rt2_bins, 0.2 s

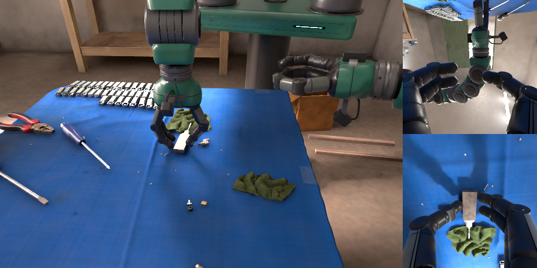R 751 -74 724, 0 -1 -100, 21 -98 1, 24, tips 0 -20 143, 12 21 145, -12 22 146. L 724 103 886, -7 -99 -8, 99 -7 10, 34, tips 0 26 130, 12 -25 130, -12 -25 131. Camera 1211 144 1088, -77 -29 -57, -33 94 -2

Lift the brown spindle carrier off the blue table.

0 128 128 126 128 128 128 184 128 128 128 128 128 128 128 128 128 128 128 128 128 128 128 185 128 128 128 128 128 128 128 128 128
